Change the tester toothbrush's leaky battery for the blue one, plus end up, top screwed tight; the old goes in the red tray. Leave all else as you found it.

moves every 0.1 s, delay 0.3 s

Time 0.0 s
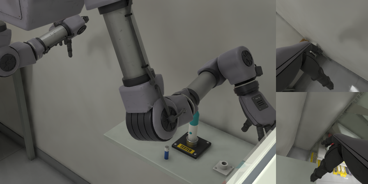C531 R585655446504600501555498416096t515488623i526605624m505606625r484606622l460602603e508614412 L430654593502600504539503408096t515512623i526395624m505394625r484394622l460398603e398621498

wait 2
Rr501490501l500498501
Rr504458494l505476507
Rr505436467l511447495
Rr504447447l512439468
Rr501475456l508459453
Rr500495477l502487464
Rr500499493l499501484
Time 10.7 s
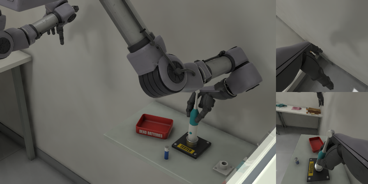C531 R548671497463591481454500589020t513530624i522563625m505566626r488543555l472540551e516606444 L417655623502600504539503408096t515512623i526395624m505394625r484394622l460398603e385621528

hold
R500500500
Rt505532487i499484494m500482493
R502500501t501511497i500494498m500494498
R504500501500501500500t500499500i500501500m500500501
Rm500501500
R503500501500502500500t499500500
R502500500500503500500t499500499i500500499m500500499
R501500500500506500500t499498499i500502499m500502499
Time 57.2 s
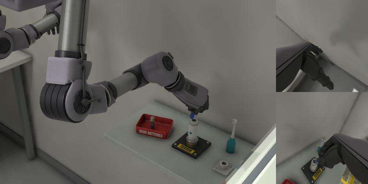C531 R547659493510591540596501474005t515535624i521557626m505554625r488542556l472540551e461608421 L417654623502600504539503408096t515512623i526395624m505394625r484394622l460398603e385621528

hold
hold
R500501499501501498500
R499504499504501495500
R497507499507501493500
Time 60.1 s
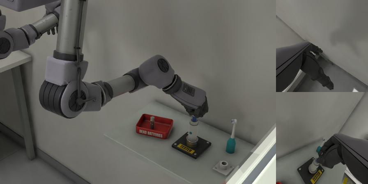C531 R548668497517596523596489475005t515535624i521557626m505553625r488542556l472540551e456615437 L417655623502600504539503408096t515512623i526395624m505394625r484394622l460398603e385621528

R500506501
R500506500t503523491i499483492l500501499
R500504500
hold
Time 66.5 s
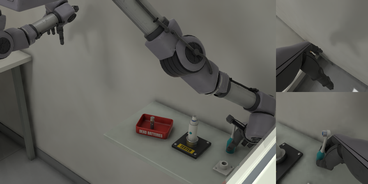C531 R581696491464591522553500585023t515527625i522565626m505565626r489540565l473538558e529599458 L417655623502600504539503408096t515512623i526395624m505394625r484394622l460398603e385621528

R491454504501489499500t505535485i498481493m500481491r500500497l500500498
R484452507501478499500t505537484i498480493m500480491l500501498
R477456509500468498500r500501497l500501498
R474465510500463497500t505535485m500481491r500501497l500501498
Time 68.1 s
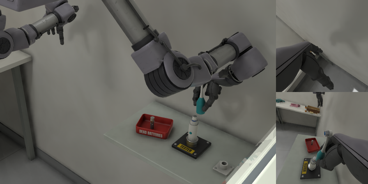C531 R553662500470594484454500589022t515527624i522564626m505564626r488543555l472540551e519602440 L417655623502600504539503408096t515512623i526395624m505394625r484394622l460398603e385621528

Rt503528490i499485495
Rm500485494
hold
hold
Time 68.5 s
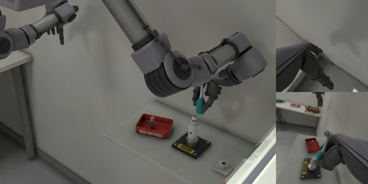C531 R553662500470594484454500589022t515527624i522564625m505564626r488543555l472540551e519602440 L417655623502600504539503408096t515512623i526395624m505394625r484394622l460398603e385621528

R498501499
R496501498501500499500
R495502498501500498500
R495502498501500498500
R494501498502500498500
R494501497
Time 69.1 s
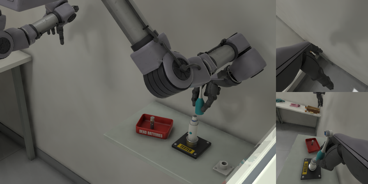C531 R552662499471594485454500589022t515527624i522564625m505564626r488543555l472540551e518602438 L417654623502600504539503408096t515512623i526395624m505394625r484394622l460398603e385621528

R495501497501500499500
R495502498501500498500
R494502498502500498500
R494502497
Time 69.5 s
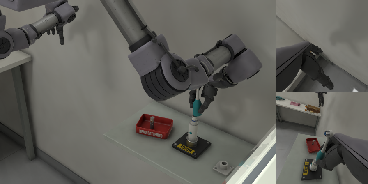C531 R550663498473595486454500589022t515527624i522564625m505564626r488543555l472540551e517601434 L417655622502600504539503408096t515512623i526395624m505394625r484394622l460398603e385621528

R496502499501500498500
R498504499501500497500
R498506499502500497500t503527491m500486494
R499506499
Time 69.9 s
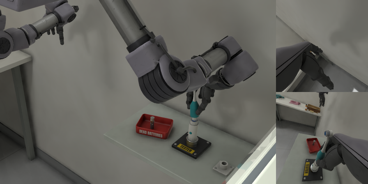C531 R548664497475596488454499589022t515527624i522564625m505564626r488543555l472540551e515600431 L417655623502600504539503408096t515512623i526395624m505394625r484394622l460398603e385621528

R499505500501500499500
R499505500
R498506499500500499500
R499506499
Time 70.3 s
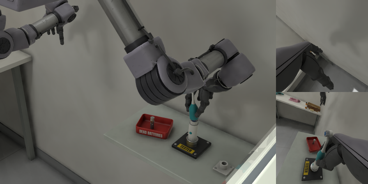C531 R547666497479597490454499589022t515527624i522564625m505564626r488543555l472540551e514601429 L417655623502600504539503408096t515512623i526395624m505394625r484394622l460398603e385621528

R500505500i499486496
R502504501
R503502502
R504501502t502526491
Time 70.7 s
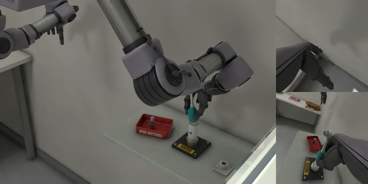C531 R547668497480597490454499589022t515527624i522564625m505564626r488543555l472540551e512602430 L417655623502600504539503408096t515512623i526395624m505394625r484394622l460398603e385621528

R503501502499500502500
R502501501498500504500t502525492i499487496m500487494
R503501501497500505500
R503501501496500507500t503524492
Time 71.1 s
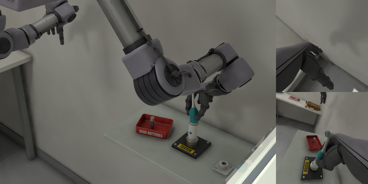C531 R548669498479597490454499589022t515527624i522564626m505564626r488543555l472540551e513603432 L417655623502600504539503408096t515512623i526395624m505394625r484394622l460398603e385621528

R503502502496500508500i499488496
R502502501496500507500
R501501501497500504500
R500501500t503527491i499486496m500486494
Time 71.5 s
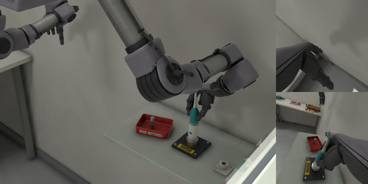C531 R548670498470594486454499589022t515527624i522564626m505564626r488543555l472540551e514604437 L417655623502600504539503408096t515512623i526395624m505394625r484394622l460398603e385621528

R500502500t503526491i499487495m500487494
hold
R500502500500500500500t503527490i499486495m500486494
Rt503532488i499484495m500484493
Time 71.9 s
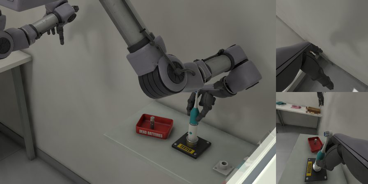C531 R549670498466592483454499589022t515527624i522564626m505564626r488543555l472540551e515605442 L417655623502600504539503408096t515512623i526395624m505394625r484394622l460398603e385621528

Rt504538483i498481493m500481491
Rt505540482i498479492m500480490
R500501500500505500500
R500501499500513500500t504538483
R501502498500528500500i498481493m500481491
R501502498500543499500t504536484
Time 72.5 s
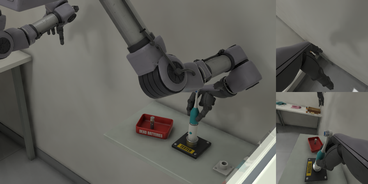C531 R549671498465592483454499589021t515527624i522563625m505564625r488543555l472540551e516605443 L417655623502600504539503408096t515512623i526395624m505394625r484394622l460398603e385621528

R501502497500553499500t504535485i499482493m500482492
R501503497500555499500t504535486i499483494m500483492
R500502497501552499500t503534486
R500502497501546499500m500484493
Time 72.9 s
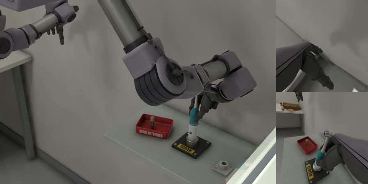C531 R549671498462592499498500600021t515527624i522563625m505564625r488543555l472540551e513601429 L417655622502600504539503408096t515512623i526395624m505394625r484394622l460398603e385621528

R499502498501542500500
R499502499501540499500
R499501499501540499500
R499501499500541499500
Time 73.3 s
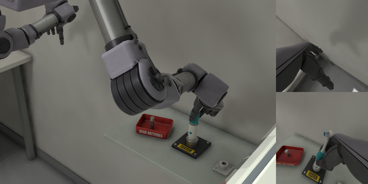C531 R549671498470592525564500577021t516526624i522563625m505563625r488543555l472540551e501595411 L417655623502600504539503408096t515512623i526395624m505394625r484394622l460398603e385621528

R499502499500545499500
R498502500500551499500
R498502500500554499500t503534487i499485495m500485494
R498502501500557499500
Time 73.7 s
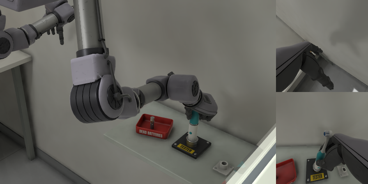C531 R549671498489592537596500529021t515526624i522562625m505563625r488543555l472540551e479604414 L417655623502600504539503408096t515512623i526395624m505394625r484394622l460398603e385621528

R498502501500557499500
R499502502499557500500t503533487i499486495
R499502502499556500500
R499502502499557500500t504532488i499487495m500486493
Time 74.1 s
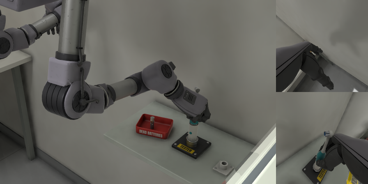C531 R549671497515592536593500463021t515526624i522562625m505563625r488543555l472540551e459615435 L417654623502600504539503408096t515512623i526395624m505394625r484394622l460398603e385621528

R500502503499558500500
R500502503499556500500
R501501502499544500500t506534487i499485495m500484493
R501501501499530500500t506536485i499483494m500482492
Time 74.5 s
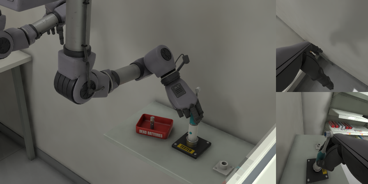C531 R549671497537592510526500404021t513526624i522562625m505563625r488543555l472540551e460621462 L417654623502600504539504408096t515512623i526395624m505394625r484394622l460398603e385621528

R501501500500516500500t507537484m500481491
hold
hold
hold
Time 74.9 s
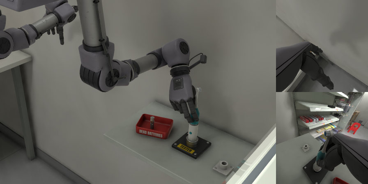C531 R549671497537592489474499404021t513527624i522563625m505564625r488543555l472540551e475621478 L417654623502600504539503408096t515512623i526395624m505394625r484394622l460398603e385621528

Rt505531488i499485495m500484493
Rt502514496i500494498m500493497
R501501499500499500500t500499500i500501500m500500501
R501501499500498500500m500501500
R501501499500496500500i500501500
R501501499500494500500t501500500m500501499
R500501499500487500500t500499500i500502500m500502500
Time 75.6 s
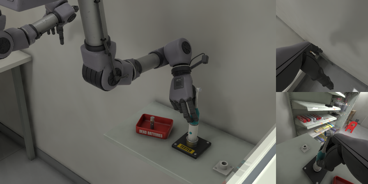C531 R549671497537592487469499405023t514526624i522564625m505565626r488543555l472540551e476621479 L417654623502600504539503408096t515512623i526395624m505394625r484394622l460398603e385621528

R500501498500478500500t500496500i501506500m500506500r500499502l500499502
R500501497500462500500t501496500m500506500r500498506l500499504
R501500497500448499500m500503500r500498507l501498505
R501500497500440499500t501500500r500498507l500498505
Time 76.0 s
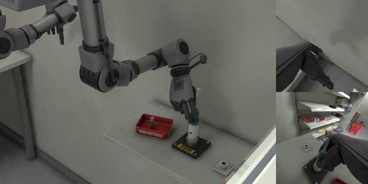C531 R549671497537592491479499402027t514524624i522565626m505567625r488543555l472540551e474621477 L417654623502600504539503408096t515512623i526395624m505394625r484394622l460398603e385621528

R501499497501439499500t500502500r500499505l500499504
R502499498502439499500l500500503
R503499498502439499500r500500502l500500502
R503498499502438499500
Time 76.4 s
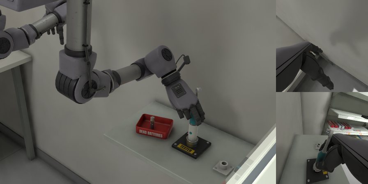C531 R549672497534592517545499411035t515521624i523571626m505572626r489541562l473538556e459621460 L417655623502600504539503408096t515512623i526395624m505394625r484394622l460398603e385621528

R503498500502441500500
R503498500502447500500
R503498500502454500500
R502498501501458501500
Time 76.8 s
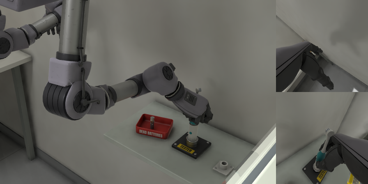C531 R549671498509592538597500477033t515522624i523571626m505571626r489540566l473537559e461613430 L417655622502600504539503408096t515512623i526395624m505394625r484394622l460398603e385621528

R502499501501461501500
R503499501501462501500
R502499501500462501500
R502499502500459501500
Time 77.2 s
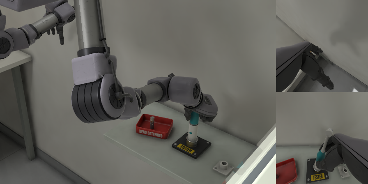C531 R549671498482591536589500545033t515523624i523571626m505571626r489540566l473537559e483602412 L417654623502600504539503408096t515512623i526395624m505394625r484394622l460398603e385621528

R502498503500455501500
R502497504500450502500
R501497504500445502500
R499497505501445502500
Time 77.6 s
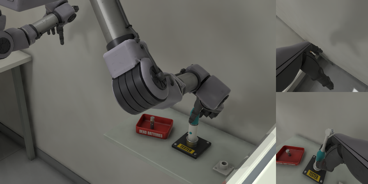C531 R549671497467591523557500582033t515523624i523571626m505571626r489540566l473537559e504594412 L417655623502600504539503408096t515512623i526395624m505394625r484394622l460398603e385621528

R499497504500456502500
R499498502499470501500
R499499501499486501500
hold
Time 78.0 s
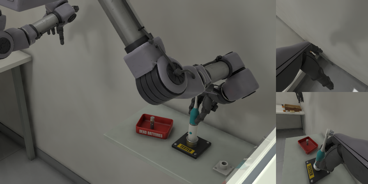C531 R549671497459591495488500599033t515523624i523571626m505571626r489540566l473537559e514602433 L417655623502600504539503408096t515512623i526395624m505394625r484394622l460398603e385621528

hold
hold
Rt500502501i500496500m500497500
R501500500t500505501i499494500m500494500
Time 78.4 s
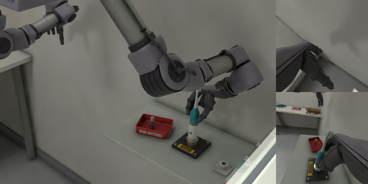C531 R549671498462591481454500589033t515523624i523571626m505571626r489540566l473537559e516605445 L417655623502600504539503408096t515512623i526395624m505394625r484394622l460398603e385621528

R501500500500501500500t500509500
Rt500506500i499494500m500494500
R500500499500501500500t501503499i500498499m500499499
R500500499500502500500t502517495i499490497m500491496r500500499l500500499
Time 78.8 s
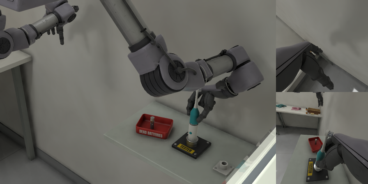C531 R549671498462591481455500589027t515525625i522567626m505568626r489540566l473537559e516605445 L417655623502600504539503408096t515512623i526395624m505394625r484394622l460398603e385621528

R500500499500509500500t504533487i499483494m500485493r500500497l500500497
R501500499500518500500t506542479i498477491m500479490
R501500497500534499500r500500497
R501500497500548499500r500500497l500500498
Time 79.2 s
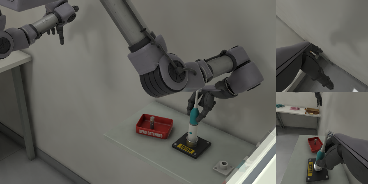C531 R549671498462591482456500590024t515527625i522566626m505566625r489540566l473537559e516605444 L417654623502600504539503408096t515512623i526395624m505394625r484394622l460398603e385621528

R501500496500554500500t506541480l500500498
R500501496500555500500r500500497l500500498
R500501497500550500500t505540481i498478492m500480491r500501497l500501498
R499500498500542499500t505538482i498480493m500482492l500501498
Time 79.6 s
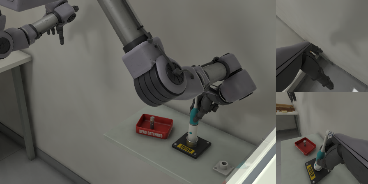C531 R549671497458591503509501600021t515529624i522565625m505565625r489540561l473537556e513599426 L417655622502600504539503408096t515512623i526395624m505394625r484394622l460398603e385621528

R499500498500539499500t505537483r500501497l500501498
R499500499501539499500t505535484i498481493m500483492r500501498l500501498
R499500499501539499500t504534485i499482493m500484493r500501498
R499500500500540500500t504533486i499482494r500501499l500501499
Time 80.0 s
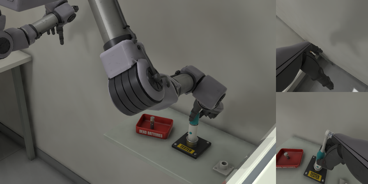C531 R549671497469591529570501572021t514529624i522565625m505565625r488541558l473538553e500594410 L417655623502600504539503408096t515512623i526395624m505394625r484394622l460398603e385621528

R499500500500544500500i499483494m500485494l500501499
R498500500500549499500
R498500501500553499500
R499500501500555500500
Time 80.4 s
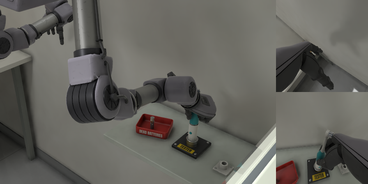C531 R549671497487591540595500530021t514529624i522565625m505565625r488542556l472539552e477604414 L417654623502600504539503408096t515512623i526395624m505394625r484394622l460398603e385621528

R499500502499556500500
R500500502499556500500
R500500503499556500500
R500500503499556500500
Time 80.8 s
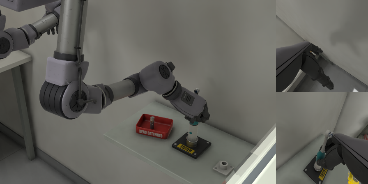C531 R548671498518590539590501457021t514528624i522565625m505565625r488543556l472540551e457615435 L417654623501600504539503408096t515512623i526395624m505394625r484394622l460398603e385621528

R501500503499556500500
R502500503499553500500t506534485i499483494m500484493
R502499502499541500500
R502499501499528501500
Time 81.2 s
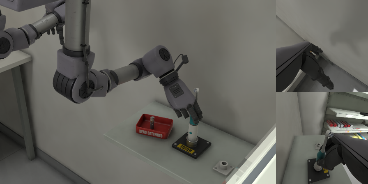C531 R548671498541591510522501402021t513528624i522565625m505565625r488543556l472540551e459621463 L417654623502600504539504408096t515512623i526395624m505394625r484394622l460398603e385621528

R502499500500514501500t507535485i499482494m500483493
hold
hold
hold
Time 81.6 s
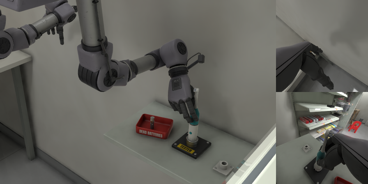C531 R548671498541590487470500405021t513529624i522565625m505565625r488543556l472540551e474621478 L417654623502600504539503408096t515512623i526395624m505394625r484394622l460398603e385621528

Rt505527490i499486495m500487495
R502499499500499500500t501509498i500495499m500496499
Rt500499500i500501500m500501500
R502500499500498500500
R502500499500496500500i500501500m500501500
R501500499500493500500t501500500i500501500m500501500
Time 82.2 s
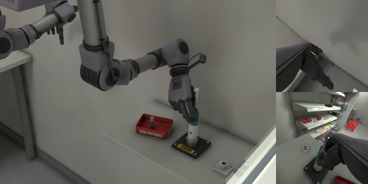C531 R548671498540591487469500405022t514528624i522565625m505565625r488543556l472540551e475621479 L417654623502600504539503408096t515512623i526395624m505394625r484394622l460398603e385621528

R500500499500487500500t501498500i500503500m500502500
R500500498500478500500t501494500i500505500m500506500r500499503l500499502
R500501497500462500500t501496500r500498506l501498505
R500501496500448500500i500502500m500503500r500497507l501497506
